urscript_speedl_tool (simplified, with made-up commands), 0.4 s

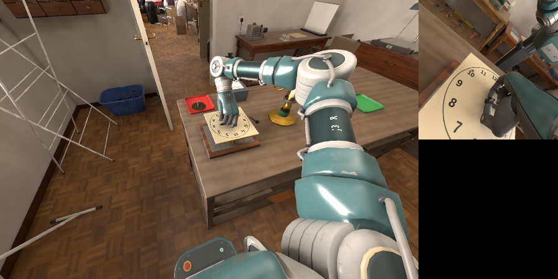R 84 422 441, -4 100 -3, 27 -2 -96, 3, tips 17 34 105, 18 61 106, 6 45 63, -11 43 56, -22 42 51. Base. Head -20 50. Camera 1357, 0 77 64, 100 0 0

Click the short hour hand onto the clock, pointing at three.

speedl(in_tool([-0.001, -0.001, -0.033, 0.00, 0.00, 0.00]), a=5)
rq_move(255)
set_thumb([-0.006, -0.036, 0.031])
set_index([-0.010, 0.031, 0.033])
set_middle([0.000, 0.002, -0.002])
set_ring([0.000, 0.000, 0.000])
set_little([0.000, 0.000, 0.000])
set_base([0.000, 0.000, 0.000])
set_head([0.00, 0.00])
